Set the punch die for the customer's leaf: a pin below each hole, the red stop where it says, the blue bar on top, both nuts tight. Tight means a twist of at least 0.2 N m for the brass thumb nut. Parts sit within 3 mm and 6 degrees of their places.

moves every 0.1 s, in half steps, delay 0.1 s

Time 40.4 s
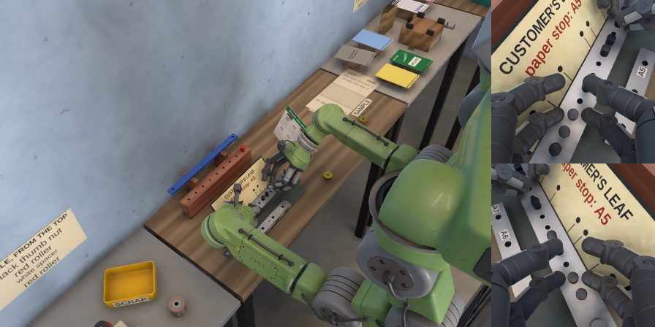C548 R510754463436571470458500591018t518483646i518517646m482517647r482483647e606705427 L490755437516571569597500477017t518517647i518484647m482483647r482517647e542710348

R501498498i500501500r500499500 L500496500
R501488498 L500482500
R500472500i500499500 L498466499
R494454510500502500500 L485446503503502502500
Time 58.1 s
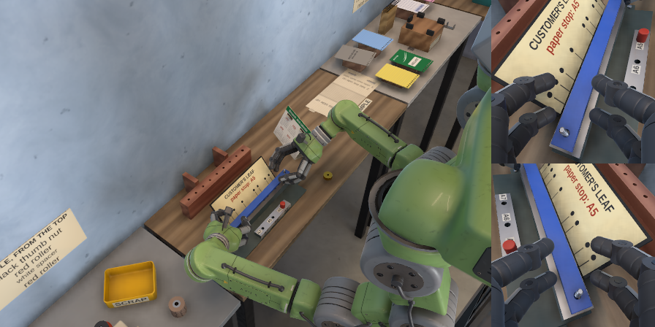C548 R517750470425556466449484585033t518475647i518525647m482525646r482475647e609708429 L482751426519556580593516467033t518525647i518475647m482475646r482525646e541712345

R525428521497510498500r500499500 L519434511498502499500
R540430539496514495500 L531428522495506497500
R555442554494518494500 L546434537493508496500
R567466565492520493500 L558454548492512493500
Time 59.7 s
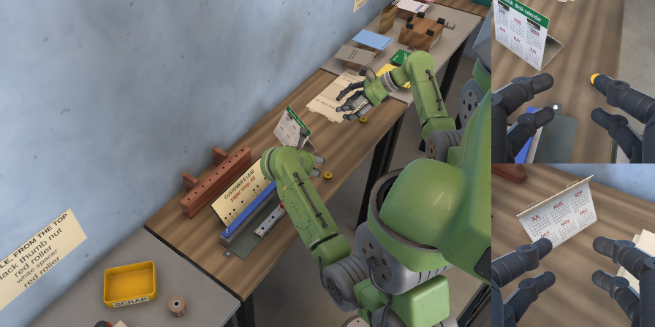C548 R572734524427566514520500598037t518474647i518526647m482527647r482474647e618699437 L537734467533568565588503453036t518526647i518474647m482474646r482527646e547705356

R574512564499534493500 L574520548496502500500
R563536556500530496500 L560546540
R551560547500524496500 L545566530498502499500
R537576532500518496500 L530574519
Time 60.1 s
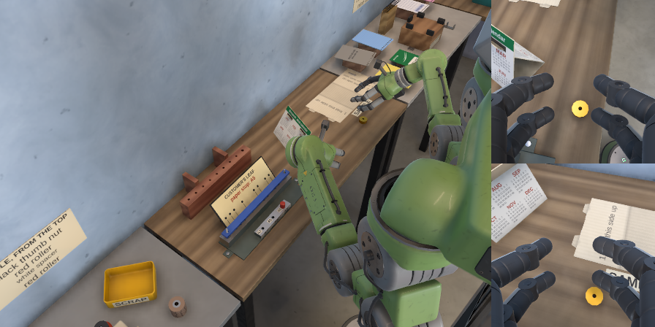C548 R587740538434569529541501591037t518474647i518526647m482527647r482474647e621699442 L552742477534570563588501452036t518526647i518474647m482474646r482527646e549705363

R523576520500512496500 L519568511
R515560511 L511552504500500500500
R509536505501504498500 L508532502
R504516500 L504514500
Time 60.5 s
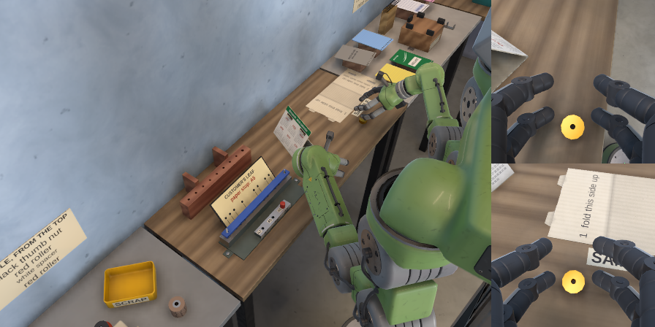C548 R593754543438571534548500588037t518474647i518526647m482527647r482474647e622703445 L556754480534571562587500451036t518526647i518474647m482474646r482527646e550708365

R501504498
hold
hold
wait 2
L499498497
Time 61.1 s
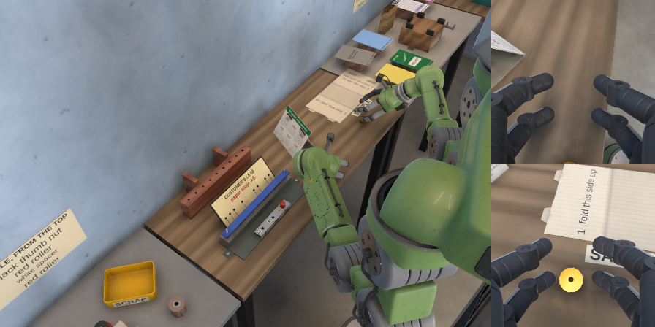C548 R593756543438571534549500587037t518474647i518526647m482527647r482474647e622704445 L556756480534571562587500451036t518526647i518474647m482474646r482527646e550709366

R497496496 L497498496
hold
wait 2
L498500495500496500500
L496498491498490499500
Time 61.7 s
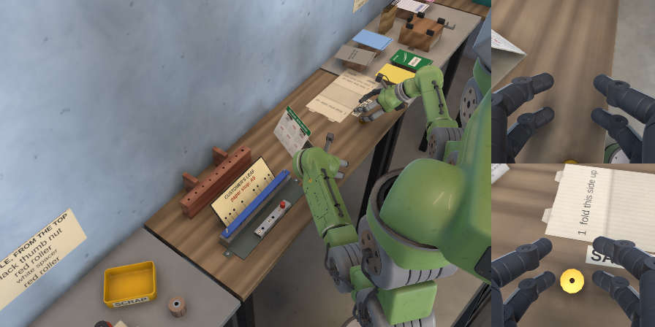C548 R592755543438571534549500587037t518474647i518526647m482527647r482474647e622704445 L556756480534571562587500451036t518526647i518474647m482474646r482527646e550709366

L494498485496482500500
L492498482495474502500
L489498478495468502500
L488498477495466502500
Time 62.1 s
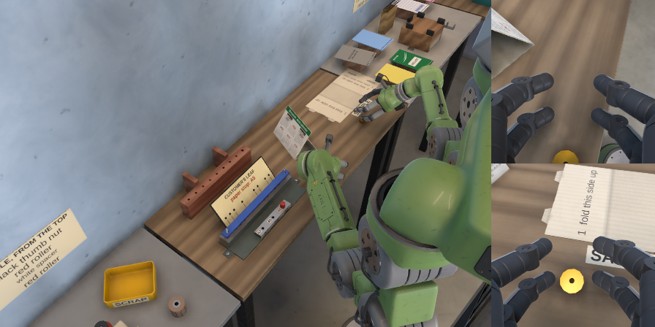C548 R592755543438571534549500587037t518474647i518526647m482527647r482474647e622704445 L554756478526573563593499463036t518526647i518474647m482474646r482527646e552709362

L488500477493466501500
L487500479493464501500
L487498479495464502500
L488500477494466503500
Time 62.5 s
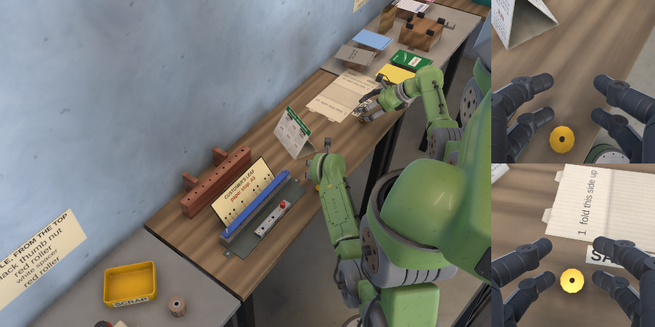C548 R592755543438571534549500587037t518474647i518526647m482527647r482474647e622704445 L551756473509576564599498488036t518526647i518474647m482474646r482527646e554709356

L487498479495468502500
L487498481495472502500
L490498485496478500500
L497500489496486500500
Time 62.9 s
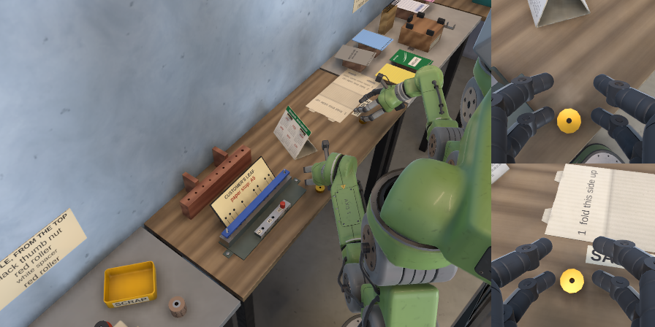C548 R592755543438571534549500587037t518474647i518526647m482527647r482474647e622704445 L548756469493579561599500512036t518526647i518474647m482474646r482527646e555708354

hold
L499498497500498500500
hold
hold
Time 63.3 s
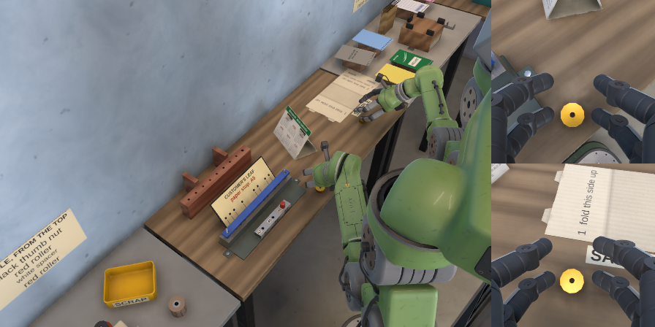C548 R592755543438571534549500587037t518474647i518526647m482527647r482474647e622704445 L547756468489580559598500519036t518526647i518474647m482474646r482527646e555707354

R499506497 L499506497
R497516496 L501516498
R496522495 L501522498
R498522495t500503500i500497500m500497500r500503500 L499522497t500497500i500504500m500502500r500498500
R499518497t500505500i500494500m500495500r500505500 L499520497t500494500i500506500m500505500r500495500
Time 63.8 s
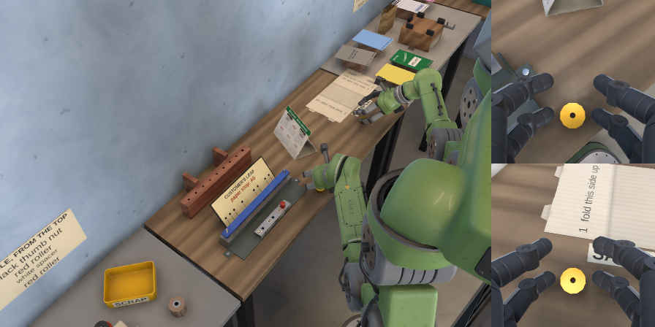C548 R592759543438571534548500587037t518474647i518526647m482527647r482474647e622705445 L547759468489580559598500519036t518526647i518474647m482474646r482527646e555708354

R500516496t500505500 L500516496
Rt500505500i500494500m500495500r500505500 L502510497t500494500i500506500m500505500r500495500
Rt500505500i500494500m500495500r500505500 Lt500494500i500506500m500505500r500495500
R501498498t500505500i500494500m500495500r500505500 Lt500494500i500506500m500505500r500495500
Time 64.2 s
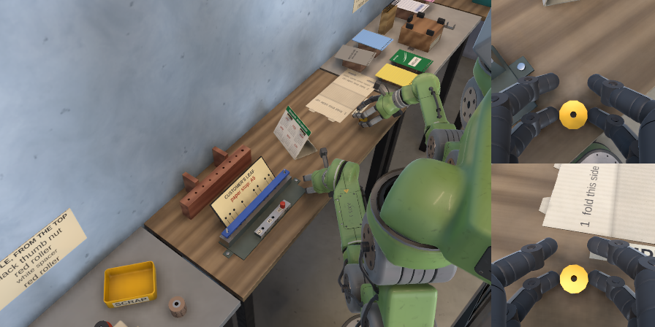C548 R592762543438571534549500587025t518479647i518521647m482522647r482478647e622706445 L547763468489580559598500519024t518520647i518480647m482478646r482522646e555709354

Rt500505500i500494500m500500499r500500499 Lt500494500i500506500m500499500r500501500
Rt500505500i500494500m500501500r500500499 Lt500495500i500506500m500499500r500501500
Rt500505500i500494500 Lt500495500i500506500
Rt500505500i500494500 Lt500495500i500506500
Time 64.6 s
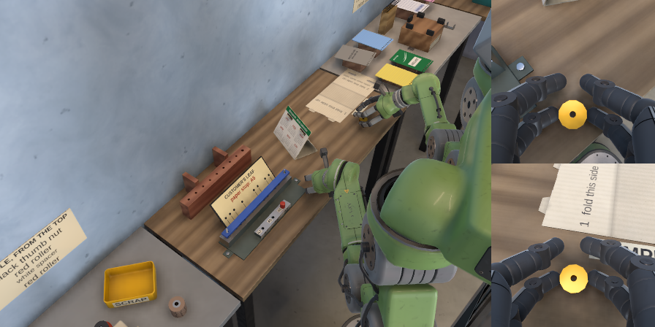C548 R592762543438571534549500587012t518485647i518514647m482522647r482479646e622706445 L547763468489580559598500519010t518512647i518487647m482478647r482522647e555709354

Rt500505500i500494500r500499500 Lt500495500i500506500
Rt500505500i500494499 Lt500494500i500506500
Rt500505500 L499498497t500496498i500506497m500507498r500493498
Rt500501500i500498499m500498499r500501500 Lt500497500i500503499m500503500r500497500
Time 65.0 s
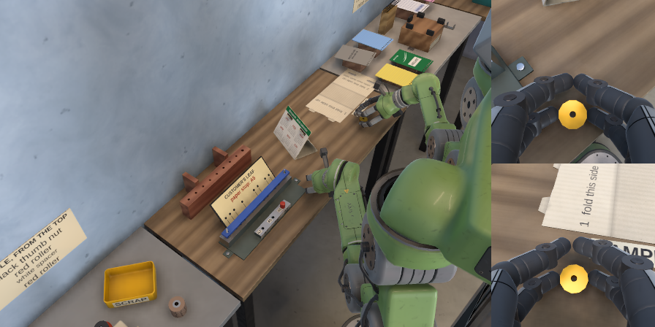C548 R592762543438571534549500587000t518491647i518507647m482522647r482478646e622706445 L547763468489580559598500519000t518507647i518493648m482478647r482522647e555709354

R499498497t500504498i500493497m500491498r500507499 Lt500498499i500503499m500501500r500499500
Rt500503500i500497500m500497500r500502500 Lt500495498i500507497m500505498r500495498
Rt500501500i500499500m500499500r500501500 Li500508497
Rt500504499i500495498m500496499r500504499 Lt500495498i500508497
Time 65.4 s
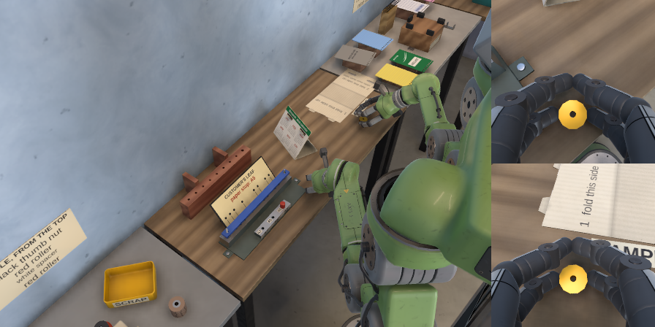C548 R592762543438571534549500587000t518493647i518506647m482520647r482479647e622706445 L547763468489580559598500519000t518506647i518493647m482479647r482521647e555709354

Rt500504498m500495498 Lm500505499r500495499
R499496497t500505498i500493497m500494498r500506498 L501496498
R498482495 L499486497t500496498
R497464494500498500500 L496470495i500507497
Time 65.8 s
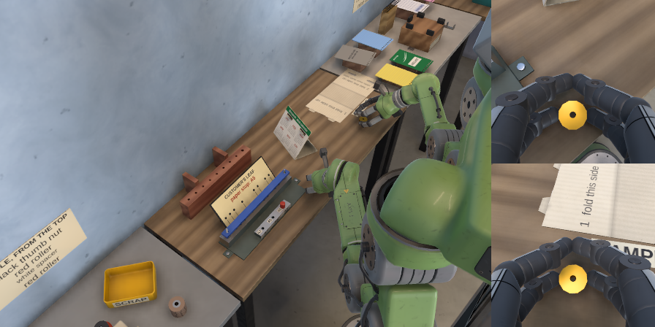C548 R592762543438571534549500587000t518494647i518506647m482520646r482479647e622706445 L547763468489580559598500519000t518505647i518493647m482480646r482520646e555709354

R491436491500496500500 L491450491502502501500
R487412486500494500500 L489432487
R479402477500492500500t500504498 L485416487500502500500t500497498i500506497
R467406465500488500500i500494498 L479412484501504498500
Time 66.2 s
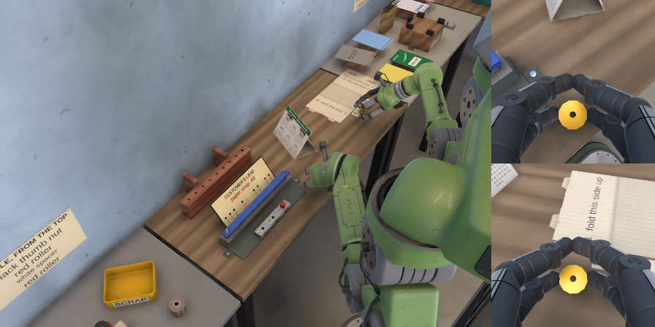C548 R590750541438571533547500589000t518494647i518506647m482520646r482479646e622702443 L545753467489579560598500518000t518506647i518493647m482480647r482520647e555707352

R448430450500480500500 L464420475501510498500
R432456437499472502500t500503498 L443436466500514496500
R424480427499470502500i500495497 L428462457500516496500
R419492424500468500500 L419482452501518494500e487500486
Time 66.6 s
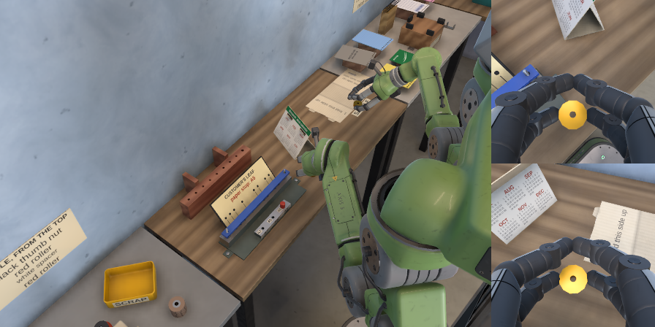C548 R580735531434571524534500594000t518494647i518506647m482520646r482479646e619698439 L537736462495579561599498511000t518506646i518494647m482480647r482520647e554703350

R420498423500468500500 L416494449501520494500e486504492
R421498424499470502500 L416496449501520494500t500497498
R420498423499468502500 L416496450501520494500i500505497
R419498424499468502500 L416498450499520493500i500505498
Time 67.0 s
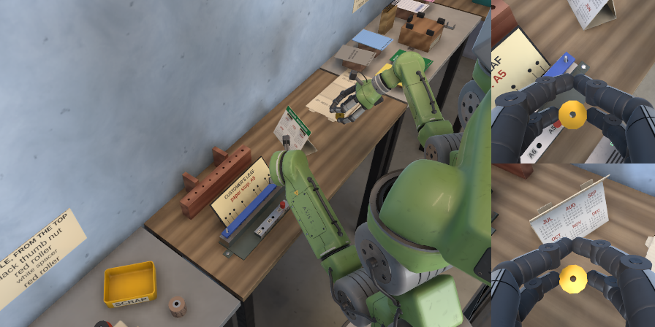C548 R562734515430571509513500599000t518493646i518506646m482520646r482479646e616698433 L520734452508578562600493497000t518506646i518494647m482480647r482520647e551702347

R419500424499468502500t500503499e487516490 L416498450499520493500i500504498e479490513
R421500424500470500500e485520494 L416498450501520494500e454490520
R421500424500470500500 L417498447504516497500t500497499
R420498423499468502500i500496498 L421498444507512504500
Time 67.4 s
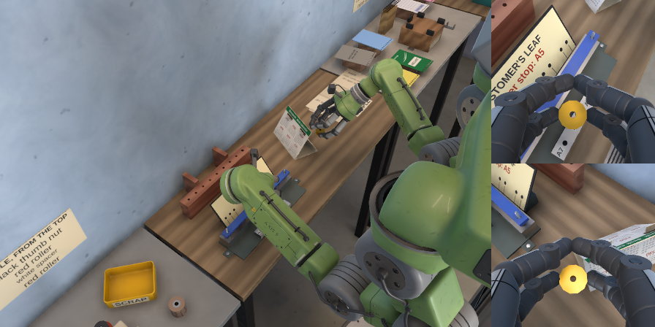C548 R545734498430571493490500600000t518493646i518506646m482520646r482479646e613700430 L502734441521577560597488481000t518506646i518494647m482480647r482520647e543700351

R420498423499468502500t500503498 L431506439512504511500
R423502425499470502500 L440516439516496516500
R432522432499474502500 L450532449514496512500
R446542445499478502500t500502499 L459542463508502507500i500504498
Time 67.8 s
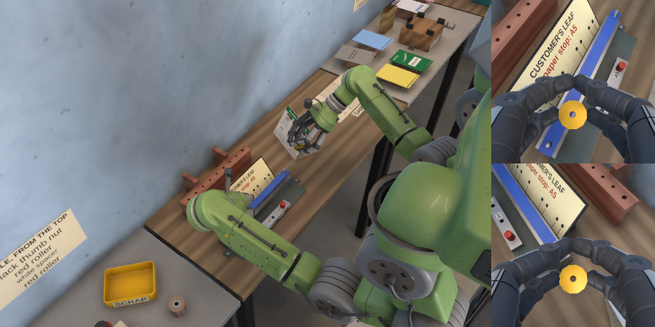C548 R527735482433571477468500595000t518493646i518506646m482520646r482479646e609700430 L486735429519573566597496477000t518506646i518494646m482480647r482520647e540702348

R462542465500486500500 L469538478t500498498
R477530480500492500500 L481526489
R491516491 L494512494
L502502497502500501500
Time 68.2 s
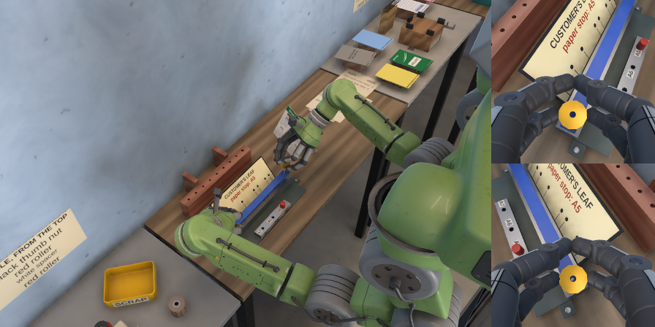C548 R518743473437571470457500590000t518493646i518506646m482520646r482479646e606702431 L478743424518571568597500475000t518507645i518494646m482480647r482520647e537705347

hold
hold
hold
hold
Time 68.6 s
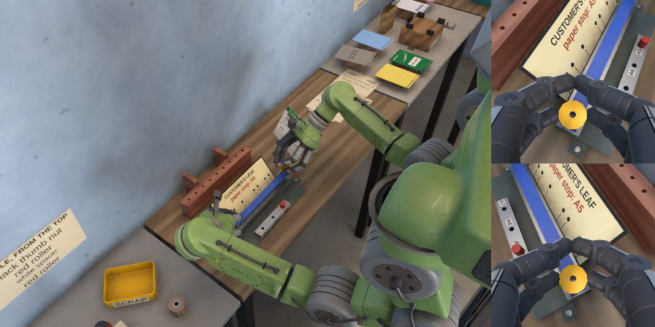C548 R518743472436571469457500590000t518493646i518506646m482520646r482479646e606703431 L478743423517570569597500475000t518507645i518494646m482480647r482520647e537705347

R502500501
L502500501
Ri500497499
R503498499
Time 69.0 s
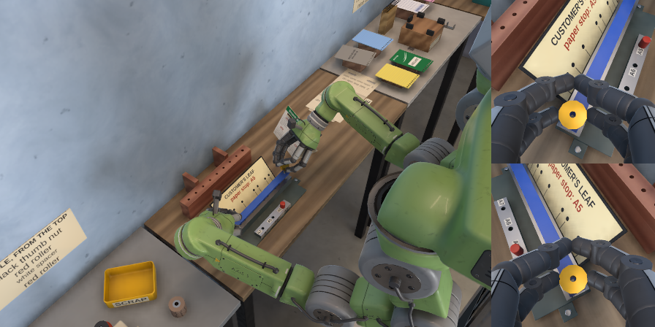C548 R518744473436571469457500590000t518493646i518506646m482520646r482479646e606703431 L478744424517570569597500475000t518507645i518494646m482480647r482520647e537705347

hold
Lt500498499
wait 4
R502502497 L501502498
R500508496 L501506498
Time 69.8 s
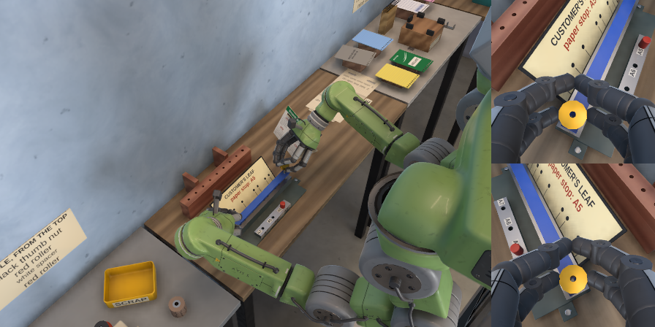C548 R518744473436571469457500590000t518493646i518506646m482520646r482479646e606703431 L478744424517570569597500475000t518507645i518494646m482480647r482520647e537705347

R499510497 L501508498
R501508498 L503508499
R503508499 L503510499
R503508499t500501499r500505499 L502510497i500502499
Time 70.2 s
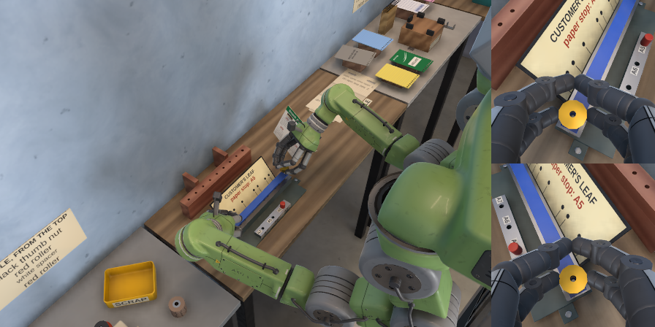C548 R518746472436571469457500590000t518493646i518506646m482520646r482479646e606703431 L478746424517570569597500475000t518507645i518494646m482480647r482520647e537705347

R502508501t500494500i500505500m500498499r500502499 L502510497t500506500i500494500m500502499r500498499
R500506500t500484501i500516501m500503500r500497500 L502510497t500516501i500483501m500497500r500503500
R501502498t500480501i500522501m500506500r500495500 L500504500t500521501i500478501m500495500r500505500
Rt500485500m500506500r500495500 Lm500495500r500506500
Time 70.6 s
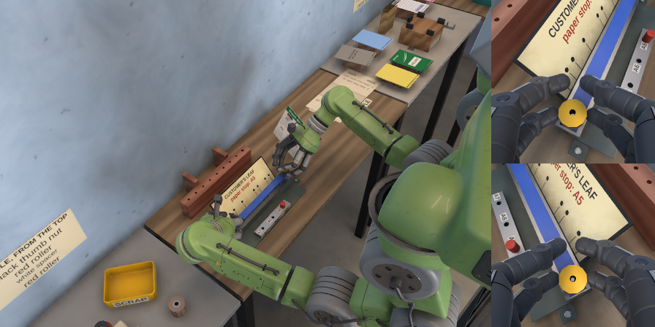C548 R518748473436571469457500590015t518483647i518514647m482521646r482478646e606704431 L478748423517570569597500475016t518517646i518485646m482478647r482522647e537706347

Ri500510500 Lt500507500r500504500
Rt500499500i500503500m500502500r500499500 Li500497500r500502500
Lt500499500
Li500501500
L502498497
Rt500501500i500499500 Lt500499500
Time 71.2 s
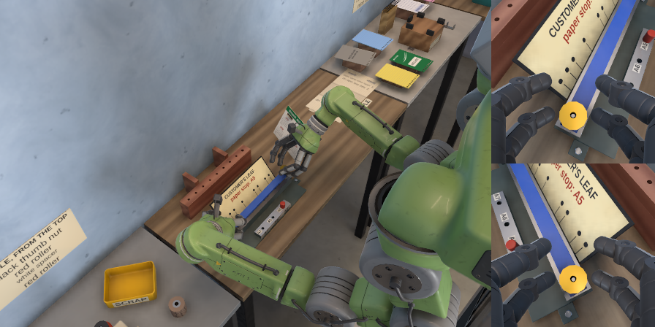C548 R518748473436571469457500590038t518473647i518527647m482526646r482474646e606704431 L478748424517570569597500475039t518528646i518472647m482474647r482526647e537706347

hold
Lt500499500i500501499
Li500501500
hold
R503496499 L502496497
R506490501502498501500 L501490494497500501500
R508486502522478506500 L501486494494492494500
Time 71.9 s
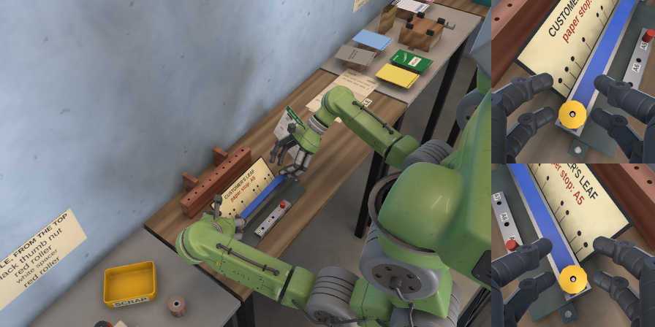C548 R518747473436571469457500590036t518474647i518526647m482526646r482474646e606704431 L478748423517570569597500475037t518526646i518474647m482474647r482526647e537706347

R509484500548448513500 L501484494487482486500
R509488500563430515500 L501488494480476482500
R506494501568422513500t500501500i500498500m500499500r500501500 L501494494478474483500i500502500m500501500r500499500
R506496501566420509500t500505500i500494500m500495500r500505500 L501498494475472484500t500496501i500506500m500505500r500495500
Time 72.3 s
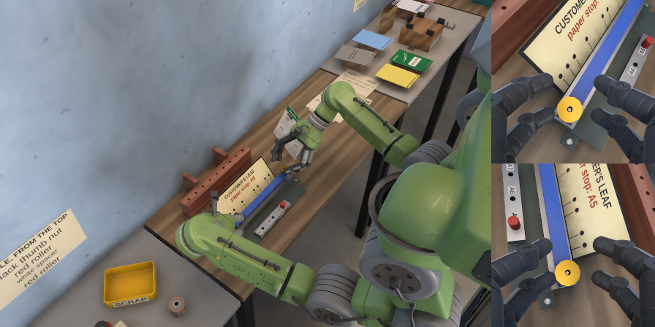C548 R520745473442576472428467560036t518474647i518526647m482526646r482474646e605705431 L478745422516576563599488490037t518526646i518474647m482474647r482526647e537703348

R506496501564418504500t500505500 L500496496471472486500
R503498499562414500500t500505500i500494500m500495500r500505500 L501496498470472488500t500495500i500506500m500505500r500495500
R499500497559410497500t500501500i500498499m500499500r500501500 L502498501469470490500t500498499i500503499m500502499r500498499
R497502496554408494500t500505498i500492497m500493498r500507498 L503502502465468492500t500494498i500508497m500508498r500492498
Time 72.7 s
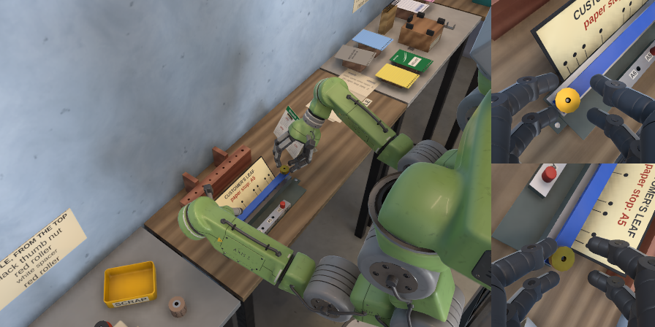C548 R521745474453586477413451496026t518479647i518521647m482522646r482479646e602706432 L478745421513585551597479511027t518522647i518479647m482478647r482522647e536699350

R497500496551406492500t500502500i500499500m500498500r500502500 L503502502464468494500t500497500i500501500m500502500r500498500
R497502496545406489500t500505498i500493498m500493498r500506498e481496505 L503502504468468496500t500496499i500506498m500506498r500494498e489490528
R499502497542404487500t500498501i500502501m500502501r500498501 L503502504469466499500t500502501i500497501m500498501r500502501
R499502497536402486500t500499501i500502501m500501501r500499501 L503502502470466499500t500501501i500498501r500501501
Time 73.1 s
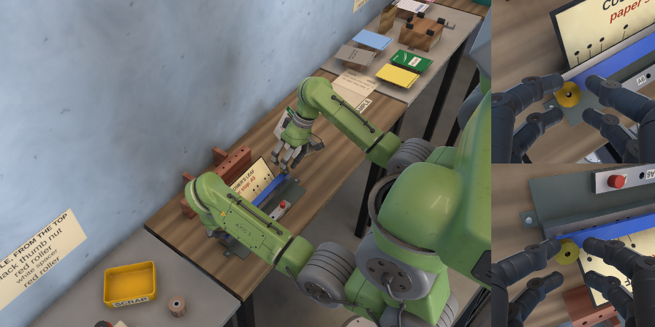C548 R521746474472595486440471426018t518482646i518517646m482518646r482482646e596705434 L478746421508595530590480539018t518518646i518484646m482483646r482517646e534696355

R497502496531400485500e479496504 L503502502472466500500t500501501e488488530
R497504496524398486500 L503502504475466500500
R499502497519398486500 L503502502478464502500
R499502497514398487500 L503504502483464502500
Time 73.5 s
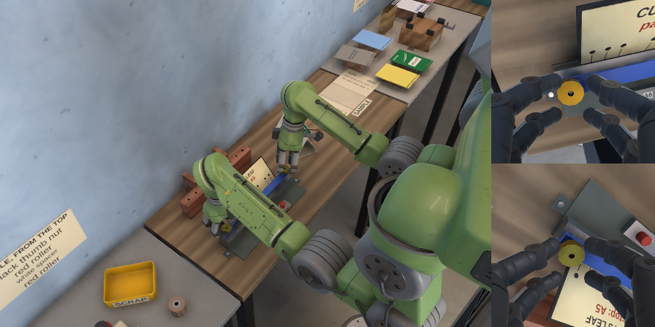C548 R521747473490599495507496400021t518481647i518518647m482519647r482481647e589704435 L478747421503599511577491564021t518519647i518482647m482481646r482518647e532693361

R499504497510398490500 L503504502487466502500
R499506497507398495500 L501506498492466502500
R501508498504398497500 L501510498495464502500
R504510497501398498500 L503510499497464501500
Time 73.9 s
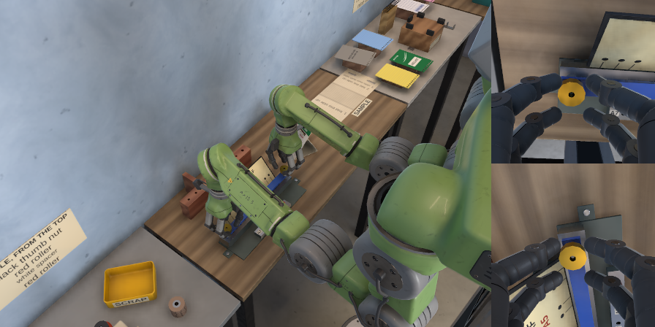C548 R520748474499600500574500433021t518481647i518518647m482519647r482481647e585706435 L478748421500600500557500582021t518519647i518482647m482481646r482518647e531690365

R503512499500398500500t500502500i500499500m500499500r500501500 L503510499500466500500t500499500i500501500m500501500r500499500
R501510498500398500500t500506500i500495500m500495500r500505500 L501508498502466501500t500495500i500505500m500504500r500495500
R501504498502398501500 L501506498502466501500t500495500
R501502498502428501500t500506500i500495500m500495500r500505500 L503502499500476500500t500495500i500505500m500505500r500495500
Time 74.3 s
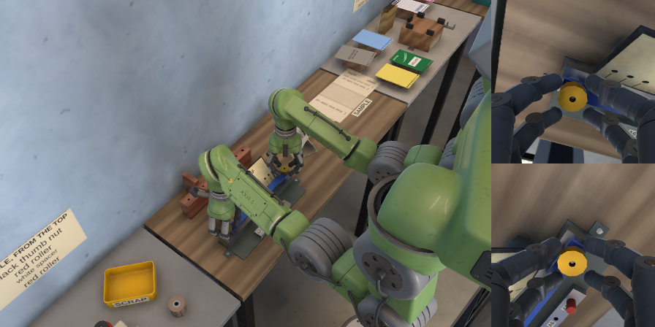C548 R520751473500600500600500504018t518483647i518517647m482518647r482482647e584710435 L478751421500600499533501594019t518517647i518483647m482482646r482517647e531690365

R503500499500468500500t500506500i500495500m500495500r500505500 L503500499500490500500t500495500i500505500m500505500r500495500
Rt500505500i500495500m500495500r500505500 L501498498t500495500i500505500r500495500
Rt500501500i500494500m500495500r500505500 Lt500495500i500500499m500505500r500495500
Ri500494500m500495500r500505500 Lt500494499m500505500r500495500
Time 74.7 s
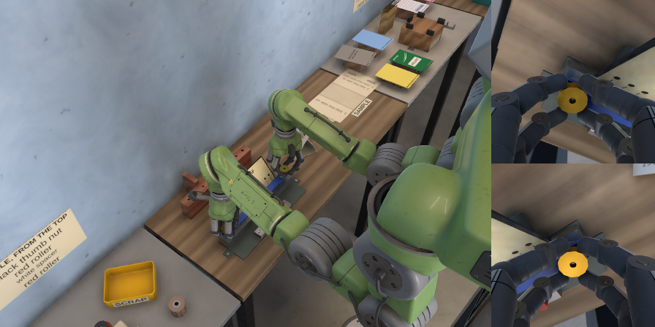C548 R520751473500600500593500536006t518490647i518512647m482512647r482488647e584711435 L478751421500600499523501597008t518511647i518487647m482488646r482511647e531689365

Ri500493499m500499499r500506499 Lt500494499m500505500r500495500
Rt500504498i500496498m500497498r500503498 Lt500494499m500505500r500495500
R502498497t500510496i500490495m500490495r500510495 Lt500497499i500502500m500503499r500497499
R503498495t500514494i500483491m500483492r500517491 Lt500493496i500510497m500510495r500490495
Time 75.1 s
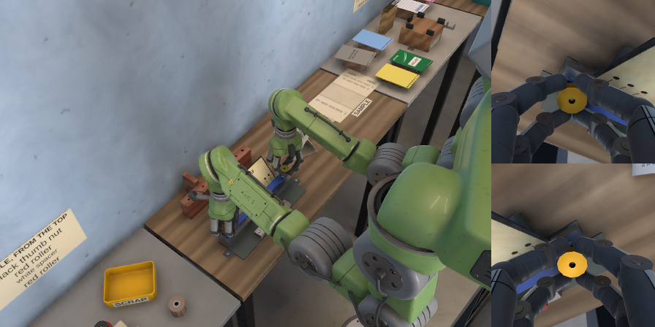C548 R521751474500600500593500536003t518489647i518508648m482510647r482491647e584711435 L478751421500600500523500597006t519508647i518486646m482491647r482507647e531689365

Rt500514494i500482491m500483493r500517492 Lt500488494i500517493m500517491r500483491
Rt499514493i500481490m500483491r500518491 Lm500516492r500484491
Ri500481490m500483491 Lt499490496i500512495m500513494r500487494
R502496497500516500500 L502496497500514500500m500513494r500487494
